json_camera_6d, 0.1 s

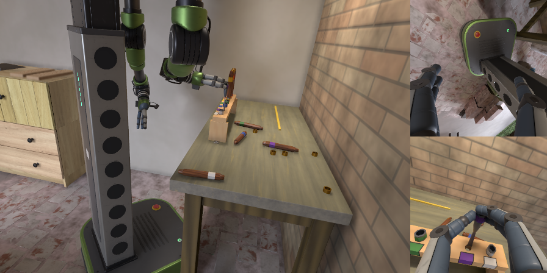R 81 -219 1042, 96 25 -12, -12 1 -99, 5, tips 0 -12 145, 12 3 142, -12 17 147. L -332 -53 1304, -5 100 1, 41 3 -91, 126, tips 0 75 145, 12 -74 147, -12 -74 147. Base. Camera 1181, 8 -92 -39
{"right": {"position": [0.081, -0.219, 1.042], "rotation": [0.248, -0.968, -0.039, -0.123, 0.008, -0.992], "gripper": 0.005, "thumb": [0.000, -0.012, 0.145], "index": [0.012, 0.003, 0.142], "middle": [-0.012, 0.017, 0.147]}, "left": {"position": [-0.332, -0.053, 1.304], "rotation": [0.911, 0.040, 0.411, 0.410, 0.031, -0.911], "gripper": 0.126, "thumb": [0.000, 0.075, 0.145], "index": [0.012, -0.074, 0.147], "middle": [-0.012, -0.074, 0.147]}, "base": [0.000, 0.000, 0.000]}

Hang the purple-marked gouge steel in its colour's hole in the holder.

{"right": {"position": [0.080, -0.214, 1.044], "rotation": [0.244, -0.969, -0.036, -0.125, 0.006, -0.992], "gripper": 0.000, "thumb": [0.000, 0.000, 0.140], "index": [0.012, 0.001, 0.141], "middle": [-0.012, -0.006, 0.136]}, "left": {"position": [-0.332, -0.053, 1.304], "rotation": [0.910, 0.041, 0.412, 0.411, 0.030, -0.911], "gripper": 0.126, "thumb": [0.000, 0.075, 0.145], "index": [0.012, -0.074, 0.147], "middle": [-0.012, -0.074, 0.147]}, "base": [0.000, 0.000, 0.000]}
